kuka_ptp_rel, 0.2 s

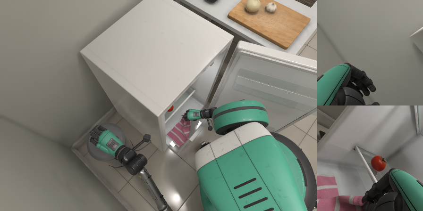R joints -11 14 18 63 -18 33 26, 265 -442 226, 34 -15 -93, 94 -2 34, 0, tips 14 41 123, 22 50 126, 4 50 125, -13 47 122, -28 49 109. L joints 78 -3 -48 89 8 -43 27, 691 -209 804, 55 -46 -70, -54 44 -72, 20, tips 15 -29 125, 21 -64 125, 4 -64 125, -12 -65 122, -28 -68 109. Torso joints 21. Camera 425 42 1637, 2 -40 -92, -100 5 -5

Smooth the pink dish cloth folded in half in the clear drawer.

R: PTP_REL {A1 1.51, A2 0.74, A3 0.12, A4 -2.85, A5 -0.05, A6 -1.77, A7 -0.04}
L: GRIP(20.3)
